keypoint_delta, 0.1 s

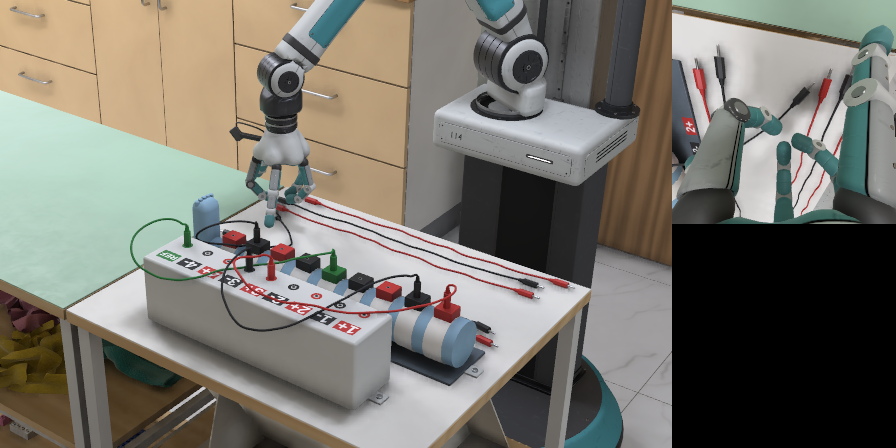R -91 950 1904, 0 100 0, 99 0 16, 18, tips 0 -17 133, 109 -35 133, 10 14 133, -10 14 133, -112 -36 130. Base. Camera 1006, 1 46 89, 100 -1 0

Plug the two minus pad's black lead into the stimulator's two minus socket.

R503528501496500498505500503t500500500i504499496m500500500r500500500l499499499
